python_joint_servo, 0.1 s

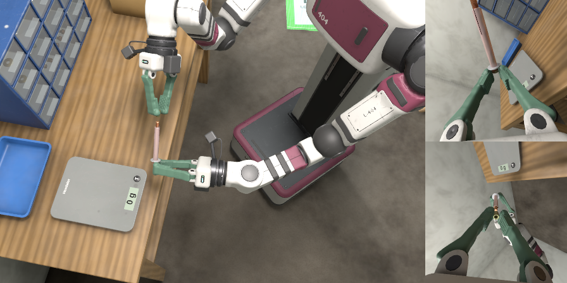R joints 42 6 115 39 -106 -66, 553 -85 981, 49 59 -64, -78 -3 -62, 10. L joints 26 -5 63 -90 31 37, 614 5 892, 76 -64 0, -42 -49 -77, 11. Torso joints 681. Camera 683 283 1722, -23 -29 -93, -83 56 3
right.servo_j([0.736, 0.101, 2.002, 0.680, -1.843, -1.145])
right.gripper.move(0.010)
left.servo_j([0.456, -0.080, 1.106, -1.567, 0.535, 0.640])
left.gripper.move(0.011)
torso.move(0.681)

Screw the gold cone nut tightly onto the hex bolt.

right.servo_j([0.742, 0.108, 1.995, 0.692, -1.845, -1.215])
right.gripper.move(0.000)
left.servo_j([0.456, -0.080, 1.106, -1.567, 0.535, 0.642])
left.gripper.move(0.000)
